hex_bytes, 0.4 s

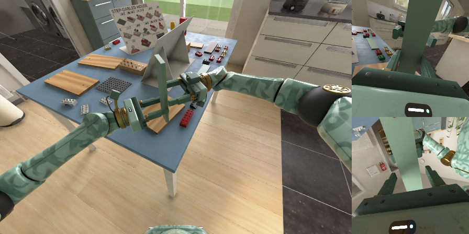R -30 287 339, -91 0 -42, 42 1 -91, 76. L -48 330 331, 91 0 42, 42 1 -91, 49. Base. Head 0 50. Camera 482, 0 77 64, 100 0 0

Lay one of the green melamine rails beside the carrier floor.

7FD802812800800800AC3800800800800800800A47800800800800800
